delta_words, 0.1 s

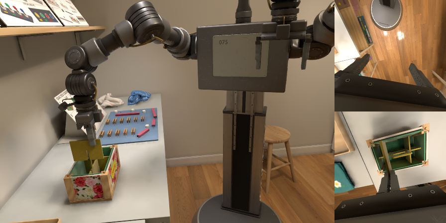R -290 367 753, 0 100 1, -4 -1 100, 4. L 323 137 707, 0 100 0, 91 0 -41, 110. Base. Camera 576, -3 34 94, 100 8 0

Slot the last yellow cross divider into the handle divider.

R down 15 away 1 tipaway 0 close 4 L right 0 B500500500
